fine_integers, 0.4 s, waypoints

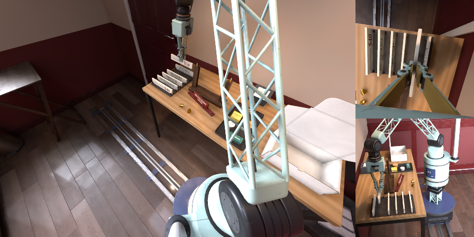R 960 63 1013, 1 0 -100, 66 -75 0, 9. Base. Camera 53 202 1475, 59 -7 -81, -12 -99 0
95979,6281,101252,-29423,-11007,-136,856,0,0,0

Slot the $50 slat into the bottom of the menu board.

89511,2430,108728,-29372,-10987,-244,5,14,3,-1
